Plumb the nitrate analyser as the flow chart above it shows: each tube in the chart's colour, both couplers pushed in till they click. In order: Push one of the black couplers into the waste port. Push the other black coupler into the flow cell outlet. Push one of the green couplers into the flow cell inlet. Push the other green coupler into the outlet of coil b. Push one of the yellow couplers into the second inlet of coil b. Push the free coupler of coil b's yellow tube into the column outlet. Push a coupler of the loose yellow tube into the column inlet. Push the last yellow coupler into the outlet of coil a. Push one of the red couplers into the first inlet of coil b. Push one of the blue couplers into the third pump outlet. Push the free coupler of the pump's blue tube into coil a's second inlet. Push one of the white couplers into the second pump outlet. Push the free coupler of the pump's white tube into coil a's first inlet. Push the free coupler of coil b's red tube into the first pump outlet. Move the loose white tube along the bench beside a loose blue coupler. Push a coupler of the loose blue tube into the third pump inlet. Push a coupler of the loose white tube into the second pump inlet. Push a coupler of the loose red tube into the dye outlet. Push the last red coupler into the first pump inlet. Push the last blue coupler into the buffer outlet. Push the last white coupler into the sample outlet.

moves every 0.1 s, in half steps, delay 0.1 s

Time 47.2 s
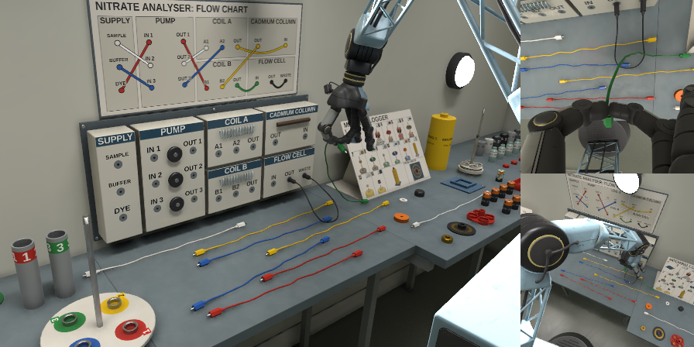C522 R553590545484599503578511561000t500491658i530615665m500511660r470608669e579463442

R444426464519420498500t500509494m500485491r500501500
R442428465518420496500t500507496i500501499m500489494r500502499
R443428467520422495500t500504497i500502498m500493496r500503498
R442428470520422495500t500503498i500503497m500495497r500505497
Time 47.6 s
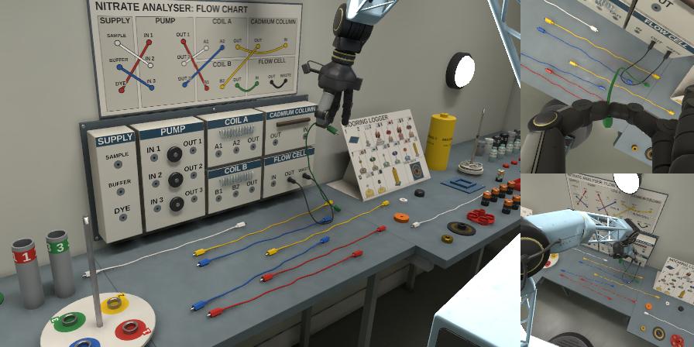C522 R541575537483598507532499595000t500491658i530615665m500511660r470609669e583456432

R443428471520422495500i500501499m500494497r500506496
R458448491519422493500r500505496
R483480515518422492500
R512520536518422492500r500502498
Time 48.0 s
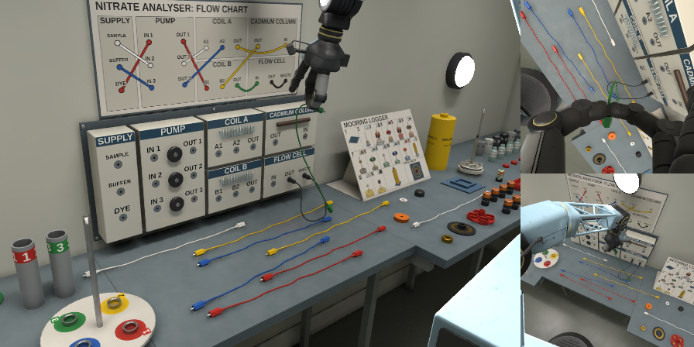C522 R532563533482598512477484596000t500490659i530617663m500511661r470615664e587453427

R537548547520424491500i500501499r500502499
R549564548520426491500
R549572548520426491500t500504497
R542580549522426490500t500505497i500499500m500493496r500499501
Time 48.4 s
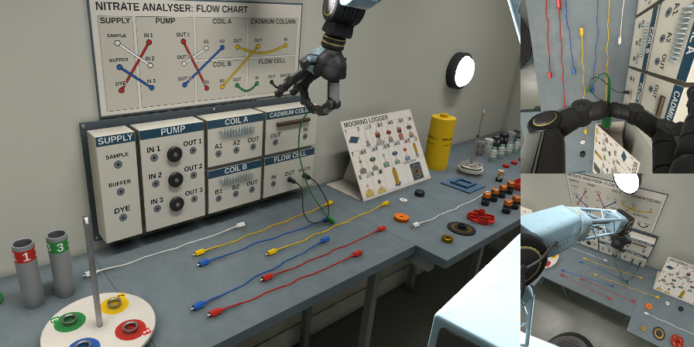C522 R538573543481597515429476567000t500490659i530617663m500511661r470618663e591457437

R534588550523424487500i500499501m500492496r500498501
R522594547523424487500t500506496i500498501m500491495r500498501
R508602547522424485500i500498502m500490495r500498501
R497604546524426485500t500507496m500490494r500499501
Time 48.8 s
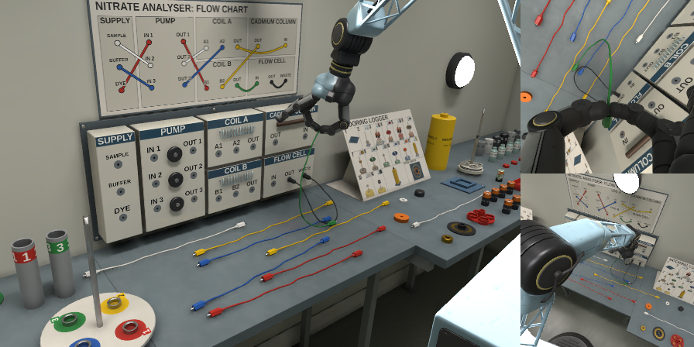C522 R544591553480596519404477517000t500490659i530616664m500511660r470616664e595464451

R484606541522430485500m500489494r500499501
R473606537520434486500t500508495i500498501m500488493r500498501
R465604534520438486500i500498501r500498501
R456600529520444486500m500487492r500499501
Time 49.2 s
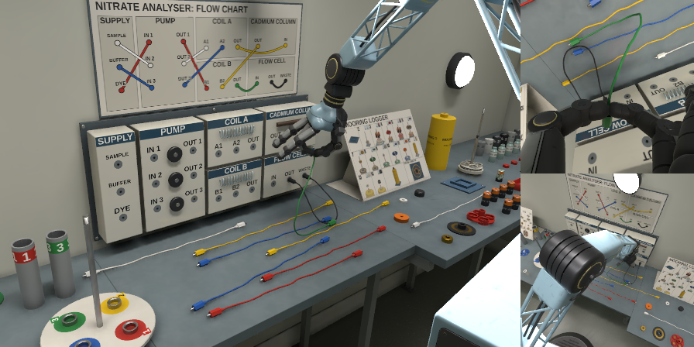C522 R540613561480595523407488466000t500490659i530614666m500511660r470614665e596477466

R448600526518450487500t500509494i500499501m500486492r500499501
R445596523514462491500t500507496m500489494
R446590521t500506496m500490495
R455572517i500501500r500501500
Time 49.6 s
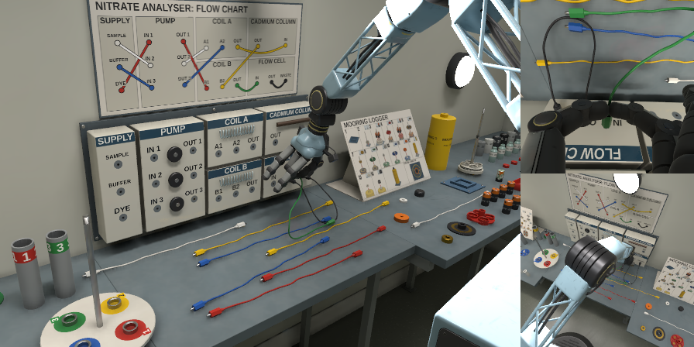C522 R530633567479594526422500437000t500490659i530613666m500511660r470613666e589492477

R465550510502500499500t500505497i500501499m500492496r500501499
R478528506t500504497i500502498m500494497r500502498
R490510502i500503497r500502498
Rr500503498
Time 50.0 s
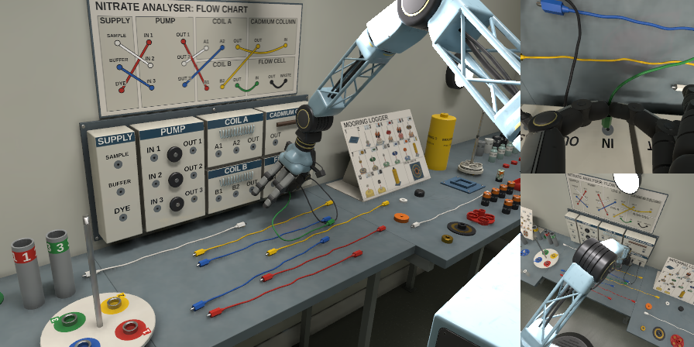C522 R524642569479594526422501437000t500490659i530614665m500511661r470614665e584498480

Ri500502499m500493496
Rt500505497m500492496
Rt500506496i500499501r500499501
Ri500498501m500491495
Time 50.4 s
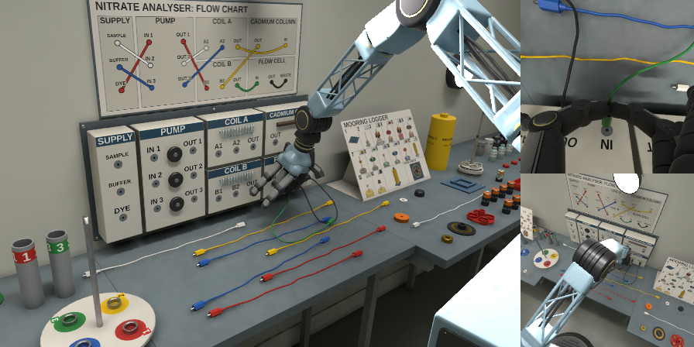C522 R524642569479594527422501437000t500490659i530617663m500511661r470616664e584498479

Rt500507496i500498501m500490495r500498501
Rt500507495i500499501m500489494
Ri500499501r500499501
Rt500508495i500498501m500488493r500499501
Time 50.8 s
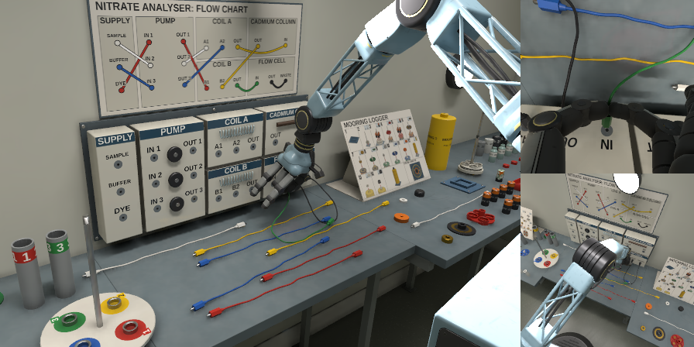C522 R524642569479594527422501437000t500490659i530615665m500511660r470614665e584498479

Ri500498501m500487493
R495496503495500498500t500509494m500486492r500498501
R488492508488500492500i500499501r500498501e480518505
R486492513487500491500m500485491
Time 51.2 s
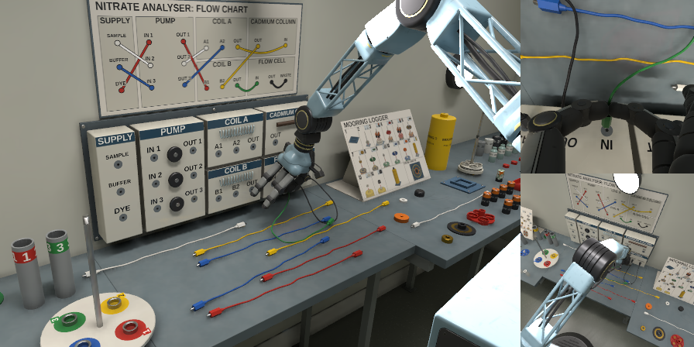C522 R523642569480595524422500437000t500490659i530613666m500511660r470613666e583499480

R487498510t500510493i500498501r500499501
R491504509497500499500i500498501m500484490r500499501
R494506507t500511493i500498501m500483490r500498501
R493506510t500511492i500499501m500482489r500498501
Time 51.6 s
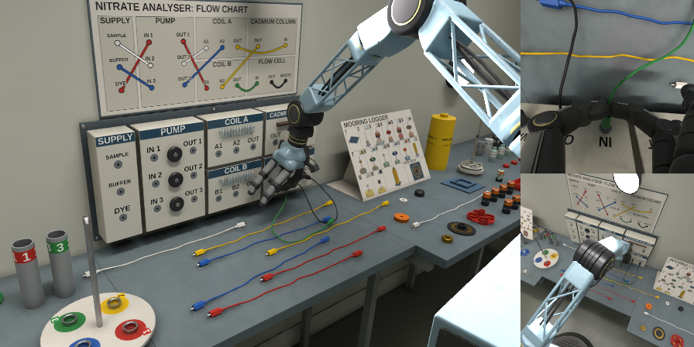C522 R521642571484597519422499437000t500490659i530611667m500511660r470611667e580503481

R493504508t500512492i500499501
R494502507i500498501m500481488r500499501
R494500507t500513491i500498501
R494494507503498503500i500498501m500480487r500498501
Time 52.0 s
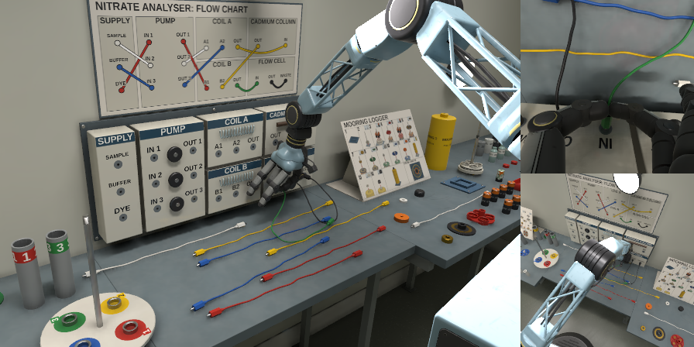C522 R520643572484597519422499437000t500490659i530609669m500511660r470609668e580504482

R494488507508494507500i500499501m500479487r500498501
R493488508510494507500t500514491i500498501m500478486r500498501
R490490511t500514490m500478485
R484494514t500515490i500498501m500477485r500498501
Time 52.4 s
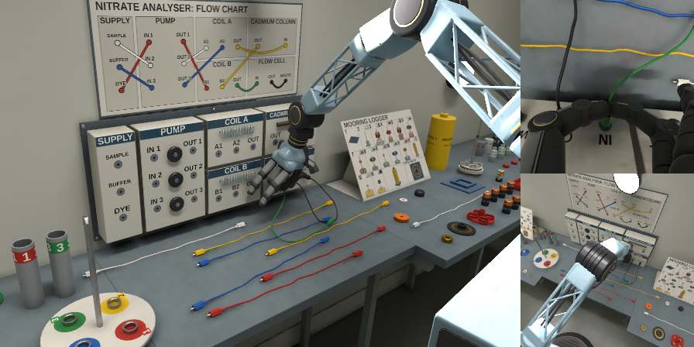C522 R520642572480595523424500435000t500491659i530607670m500511660r470607670e582503482

R484494518t500515489i500499501m500476484
R485494520i500499501r500498501
R484494518t500516489i500498501m500475483r500498501
R481492520t500516488i500498501
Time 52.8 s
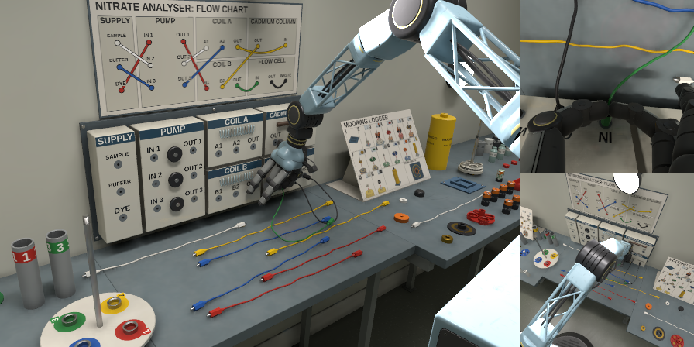C522 R519642574480595522424500435000t500491658i530605671m500511660r470605671e582504482

R478492523t500517488i500498501m500474482r500498501
R476492524
Ri500498501m500472481r500498501
R482492517t500518487m500472480r500498501
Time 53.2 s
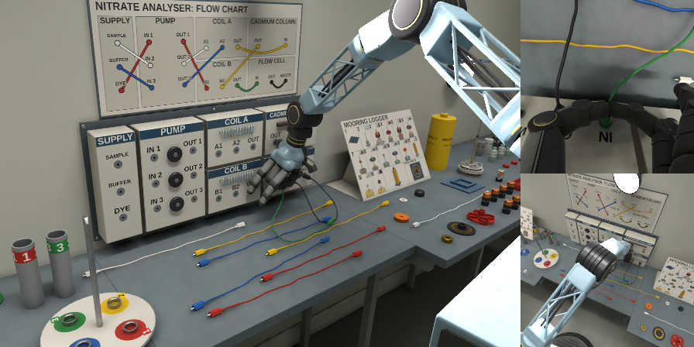C522 R519642574480596522424500435000t500491658i530603672m500511660r470603672e581505482

R492494506
R495494503t500519486i500498501m500471479r500498501
R495494503
Ri500498501m500470477r500498502
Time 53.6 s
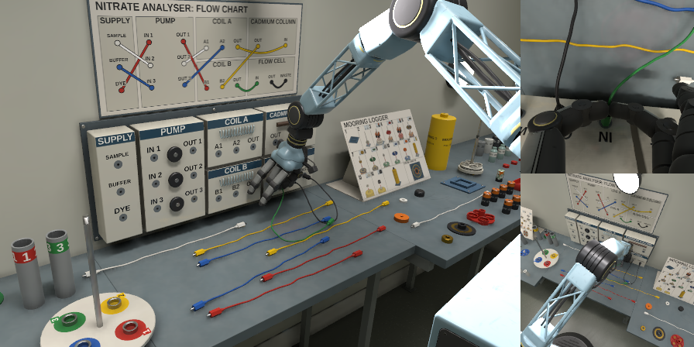C522 R519642574480595523424500435000t500491659i530602673m500511660r470602672e582503482

Rt500520485i500498501
R500500500500500500500i500498501m500469476r500498501
hold
Ri500498501m500469477r500498501
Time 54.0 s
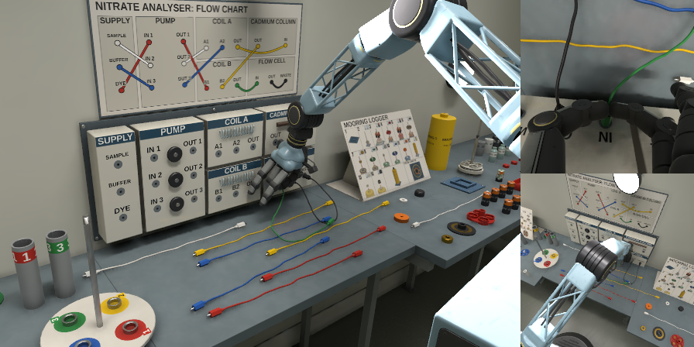C522 R519642573480595523424500435000t500491658i530600674m500511660r470599674e582503482

Rt500518487i500499501m500472480
Rt500516489i500501500m500475483r500501499
R500500500t500514491i500503499m500478486r500503498
Rt500511492i500505497m500481489r500506497
Rt500509494i500506497m500485491r500507497
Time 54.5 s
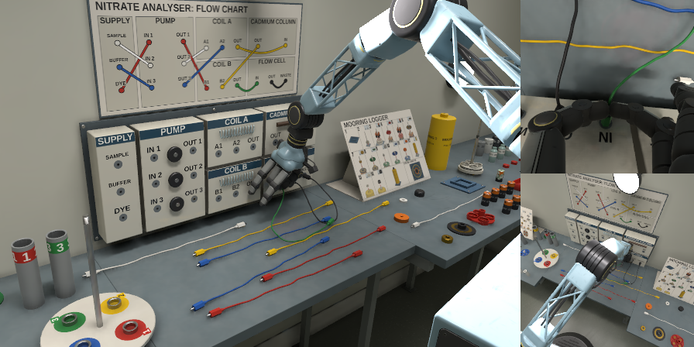C522 R519642573480595523424500435000t500491659i530602673m500511660r470601673e582503482

Rt500507495i500507496m500488493r500507496
Rt500506496i500506496m500490495r500506497
Rt500500497i500508494m500496496r500508494
Rt500492499i500513490m500505499r500513491
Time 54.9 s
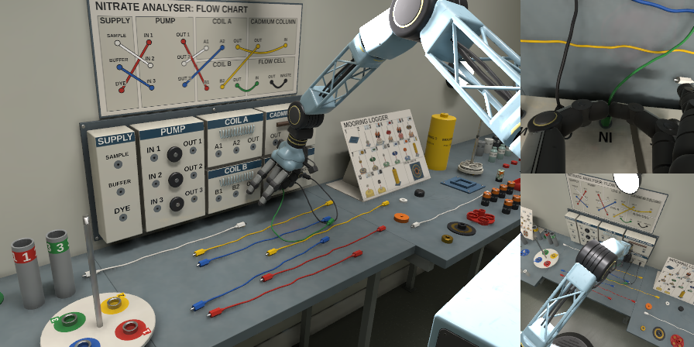C522 R519642573480595523424500435000t500490658i530610668m500511660r470611668e582503482

Rt500487500i500513491m500509500r500513490
Rt500487500m500510501r500510492
Rt500492500i500505496
Ri500502498m500503500
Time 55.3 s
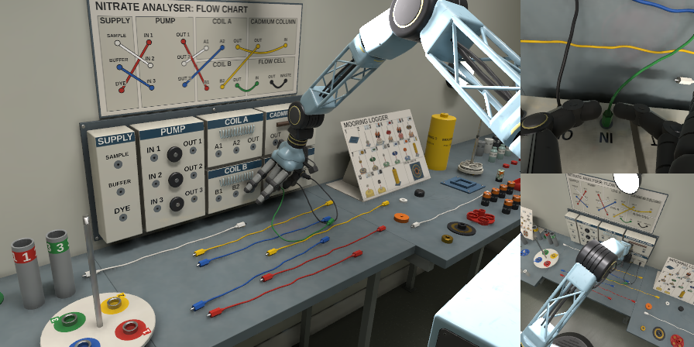C522 R520642574480595523424500435019t500478658i530623658m500521660r470624658e582503482

Rt500499500
Ri500503497
hold
R500496500i500504496
R499484498
R503470492500502500500
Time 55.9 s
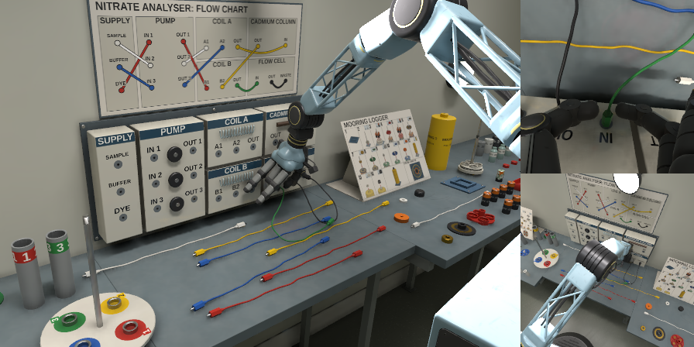C522 R519642574480595523424500435021t500477658i530622659m500521660r470624657e582503482

R515454480498508501500i500504496
R533452467494514501500
R561462461491522500500
R583482461488530499500
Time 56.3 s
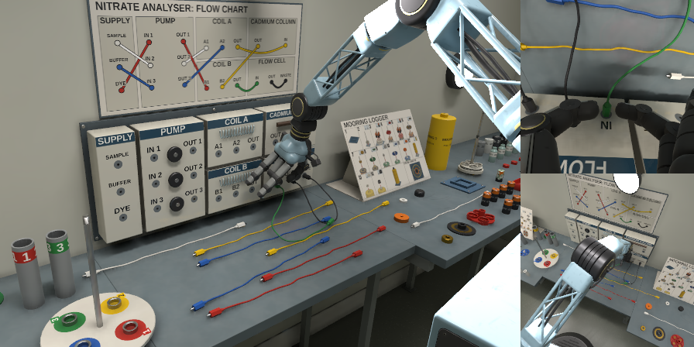C522 R524633569481596522420498440021t500477658i530622660m500521660r470624657e585493476

R593494463487534500500
R595500467486536498500
R597504471486536498500
R593516472488536497500
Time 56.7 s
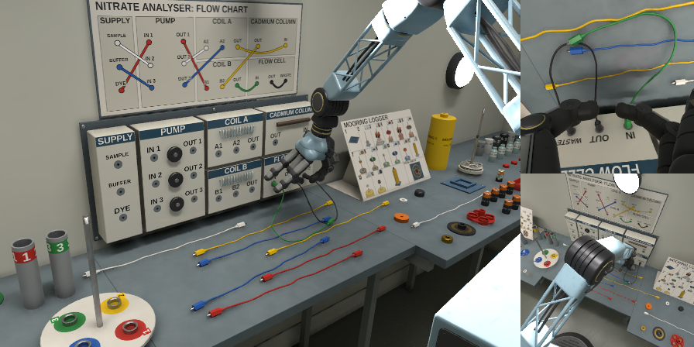C522 R543632562487598518408494462021t500477658i530622660m500521660r470624657e591486472

R589534474488532497500
R573552477489528496500
R552566485494518496500
R529566491497510499500
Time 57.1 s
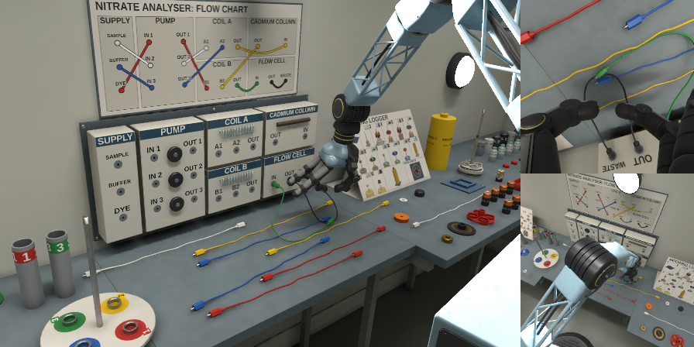C522 R560640557492599513402494483021t500477658i530622660m500521660r470624657e594488474

R513552494
R505532497
R499514498
hold
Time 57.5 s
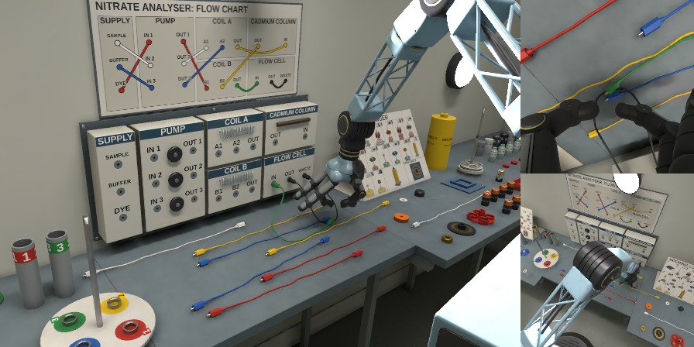C522 R563649556492599512401494486021t500477658i530622660m500521660r470624657e594492478

hold
hold
R500488500t500502500i500503497m500498500
R497476499i500502498m500497499
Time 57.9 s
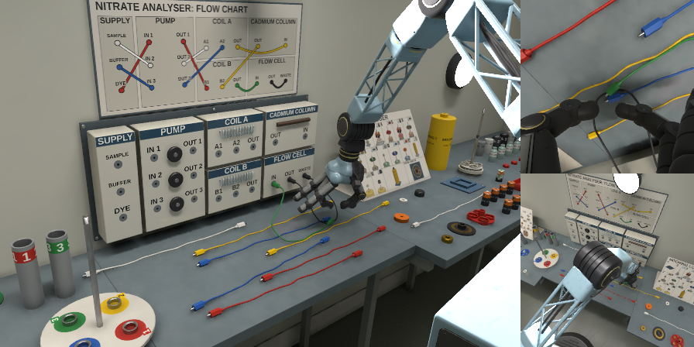C522 R563649556492599512401494486021t500477658i530622660m500521660r470624657e594491477

R486462493502508499500t500507497i500500499m500489495r500497502
R472460487504518498500t500499500i500504497m500499500r500500499
R464488479505528497500t500504498i500503498m500493497r500499501
R469524475505530497500t500499502m500504503r500503498
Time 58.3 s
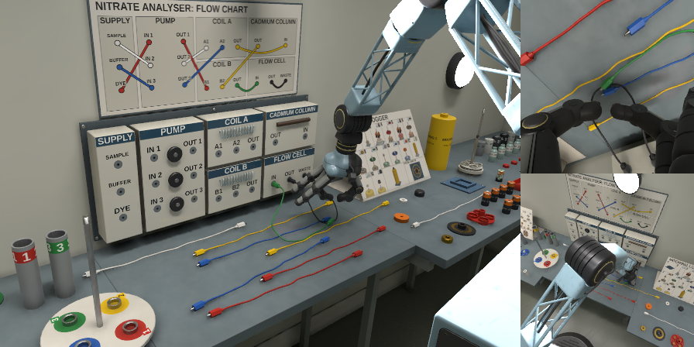C522 R558643553494599516400495497012t500480657i530621660m500515658r470623658e587486472

R481540482504520498500i500503497
R492530493502508499500t500499501i500503497
R501516497
R500506500
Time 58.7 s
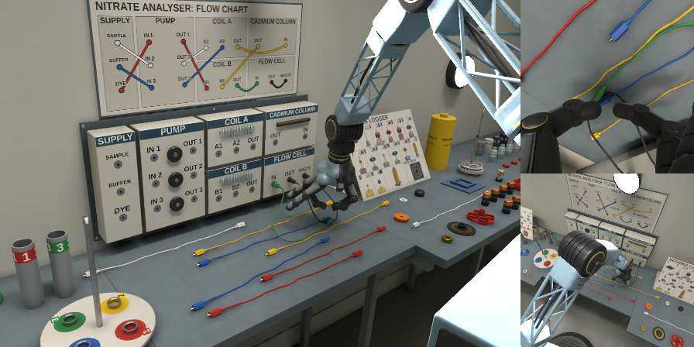C522 R556649551497598517400495506015t500480658i530624657m500518660r470624658e580489472

hold
hold
R500506500
R498518501500502500500
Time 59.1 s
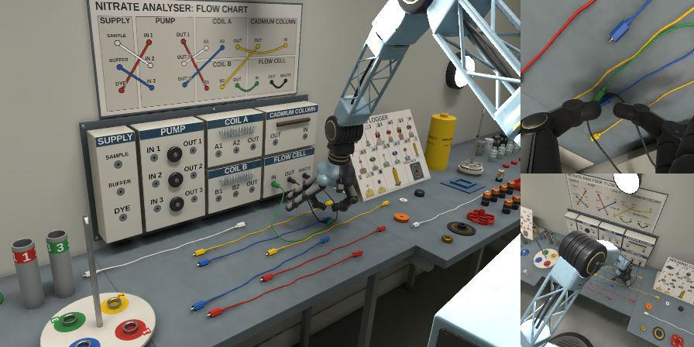C522 R556649551497598518400495506015t500480658i530625657m500518660r470624658e580489472

R498534501500504500500
R496546502501506502500
R498554501
R499552503e488536521
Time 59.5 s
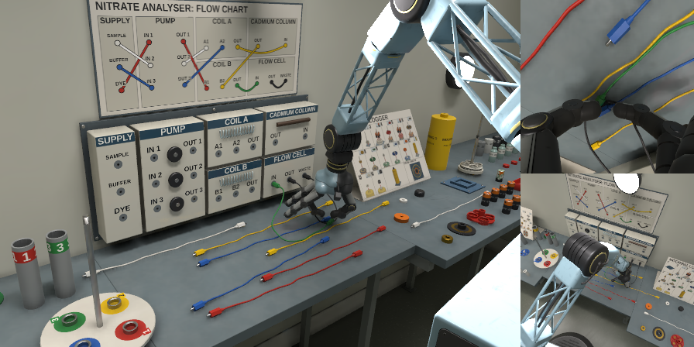C522 R555658551496598518401495509015t500480658i530625657m500518660r470624658e578495476

R498540501500500500500e487528515
R498524501e493518510
R499518498t500497503e499512507
Re501510506
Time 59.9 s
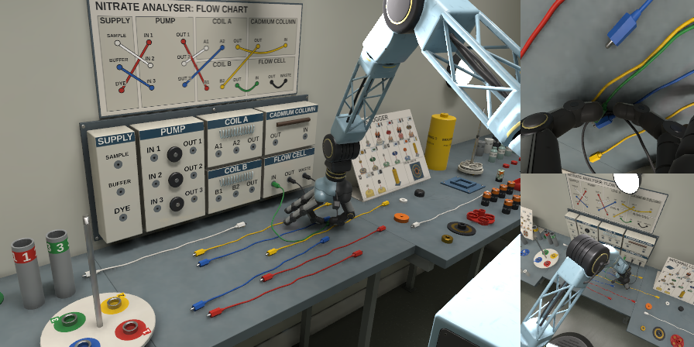C522 R556662552497598518401495509013t500482653i530625657m500518660r470624658e577499477

R497512497498500501500t500495506
Rt500495507
R496512495t500494508
R496512495t500497506m500497500
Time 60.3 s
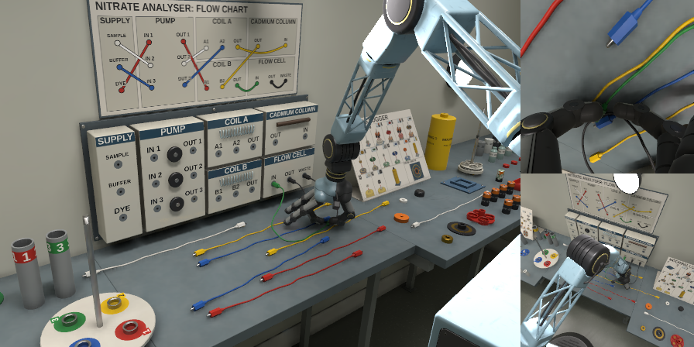C522 R555662552497598518401495509013t500482654i530625657m500518660r470624658e576499477

R497508497t500500504m500495500
R498506496t500501503m500495500
Rt500501503m500495500
R497506499t500501503m500495500
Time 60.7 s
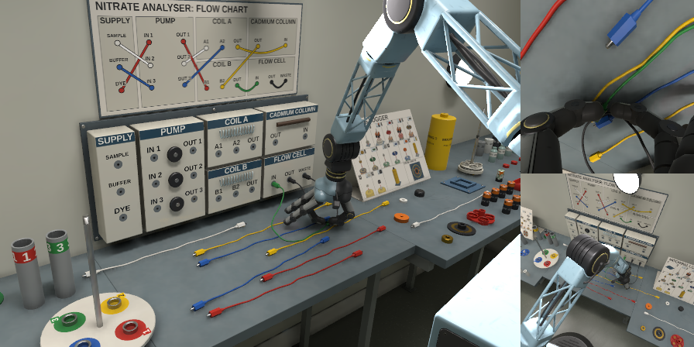C522 R555662552497598518401495509006t500484655i530625657m500513660r470624658e577498477

R497506499t500501503m500495500
R497504499t500502503m500495500
R497498499
R497488499t500502502
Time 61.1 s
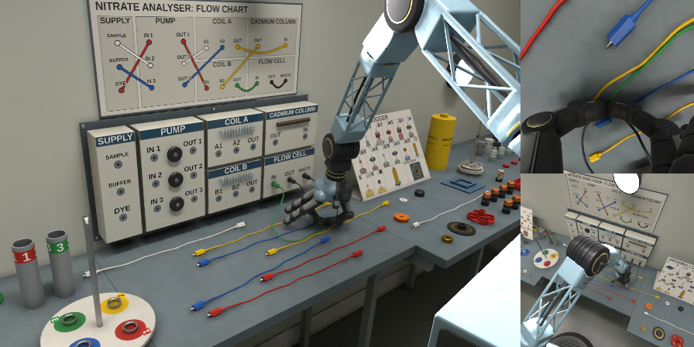C522 R555662552497598518401495509000t500486657i530625657m500508661r470624658e577498477

R500474500t500503501
R502464499t500504500
R500466500t500500499i500500501m500497498
R498478501t500501499i500495504m500495497r500498502
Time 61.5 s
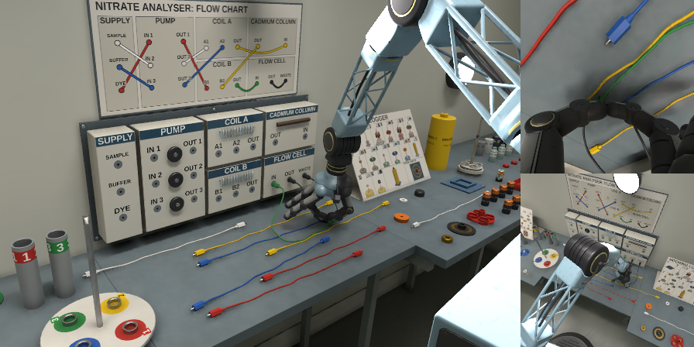C522 R555656552496598518401495509000t500488658i530625656m500508661r470624658e578494475

Ri500493506r500496504
R500496500r500495504
Rr500495504
Ri500502499r500496503
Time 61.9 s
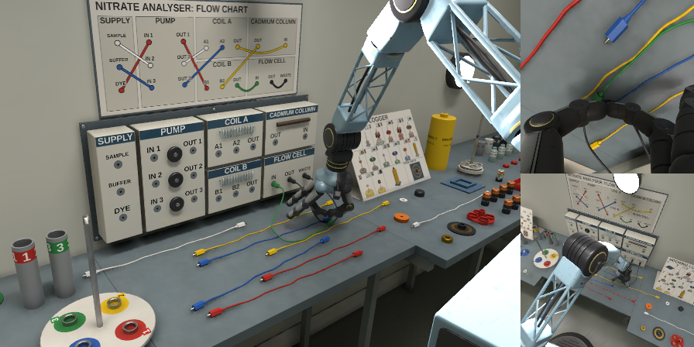C522 R555654552496598517401495509000t500488657i530615666m500507661r470618662e578493474

Rt500501500i500505496m500497498r500497502
Rt500497500m500502499r500501499
Rt500493500i500506494m500508499r500506495
Rt500492501i500506494m500511500r500508493
